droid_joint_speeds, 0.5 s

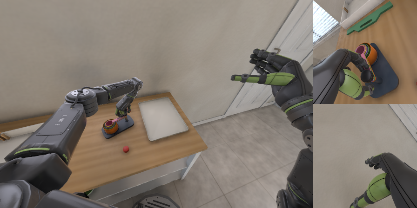R joints 34 31 0 143 30 -65 95, 455 -163 499, 58 81 -2, 76 -54 35, 96, tips 15 -12 123, 21 106 124, 4 106 125, -13 107 122, -28 104 102. L joints 81 29 -96 52 80 -113 161, 524 339 97, -2 0 -100, 76 -65 -1, 38, tips 15 -20 124, 23 -73 125, 7 -73 125, -10 -40 66, -21 -39 60. Torso joints 444. Base. Camera 105 19 620, 72 17 -67, 23 -97 0

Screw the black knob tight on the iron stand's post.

[0.00, 0.00, 0.00, 0.00, 0.00, 0.00, 0.00, 0.00, 0.000, 0.000, 0.000, 0.000, 0.000, 0.000, 0.000, 0.000, 0.000, 0.000, 0.000, 0.000, 0.000, 0.000, 0.000, 0.00, -0.01, 0.00, -0.02, -0.01, -0.01, -0.01, 0.73, 0.000, -0.016, 0.000, 0.000, 0.008, 0.000, 0.000, 0.009, 0.000, 0.000, 0.000, 0.000, 0.000, 0.000, 0.000, 0.000, 0.000, 0.000, 0.000]
